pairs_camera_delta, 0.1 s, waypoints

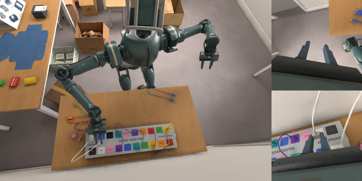R -235 332 851, 5 96 28, -100 7 -5, 21. L 512 -171 963, 21 63 75, -94 -7 32, 42. Base. Camera 1045, 4 -41 -91

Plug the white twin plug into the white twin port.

R: position x=-1 y=+18 z=+24 rotation rx=-5.4 ry=-1.3 rz=-0.2 grip=-19 | L: position x=+0 y=+1 z=+0 | base forward=+0 left=+0 turn_left=+0.0
